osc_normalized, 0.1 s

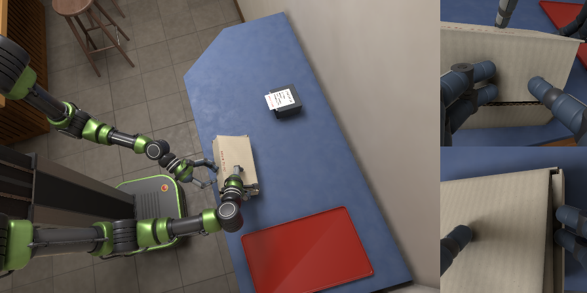R 647 -89 114, 31 32 -90, -1 -94 -33, 75, tips 0 -47 145, 12 45 147, -12 45 146. L 540 -42 128, 89 -21 -40, -19 -98 10, 27, tips 0 22 145, 12 -24 147, -12 -21 147. Base. Camera 607 -314 1137, -2 35 -93, 98 -18 -9

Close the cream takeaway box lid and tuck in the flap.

[-0.005, 0.003, -0.012, -0.065, 0.004, 0.027, -0.26, 0.000, 0.000, 0.000, 0.000, 0.000, 0.000, 0.000, 0.000, 0.000, -0.010, -0.003, -0.025, -0.006, -0.018, -0.004, 0.58, 0.000, 0.000, 0.000, 0.000, 0.008, -0.004, 0.000, 0.000, 0.000, 0.000, 0.000, 0.000]
